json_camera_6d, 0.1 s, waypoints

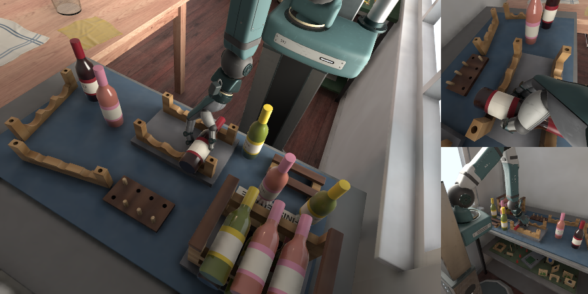R -52 -5 682, 5 98 17, -82 -6 58, 45, tips 15 17 124, 24 77 125, 6 76 125. Base. Camera 1427, 13 -58 -81
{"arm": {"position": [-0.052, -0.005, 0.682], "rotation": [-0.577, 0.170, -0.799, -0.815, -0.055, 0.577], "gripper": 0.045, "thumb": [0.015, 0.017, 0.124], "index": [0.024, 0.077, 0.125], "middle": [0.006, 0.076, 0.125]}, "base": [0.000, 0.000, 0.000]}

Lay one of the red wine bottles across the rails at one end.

{"arm": {"position": [-0.051, -0.005, 0.682], "rotation": [-0.577, 0.170, -0.799, -0.815, -0.059, 0.576], "gripper": 0.030, "thumb": [0.017, 0.045, 0.117], "index": [0.023, 0.063, 0.122], "middle": [0.005, 0.062, 0.121]}, "base": [0.000, 0.000, -0.001]}
